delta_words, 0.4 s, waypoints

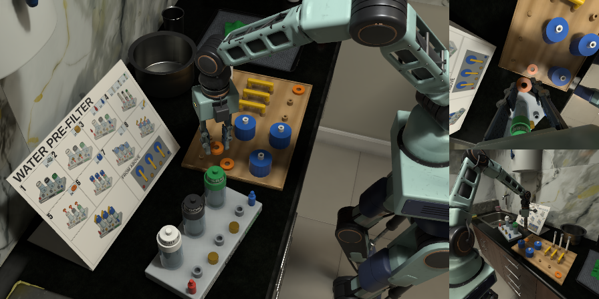R -19 958 854, 0 100 1, 94 0 33, 35. Base. Camera 1082, 0 75 66, 100 0 0

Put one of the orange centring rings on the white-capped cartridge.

R left 60 up 75 near 125 tipnear 1 ccw 21 close 5
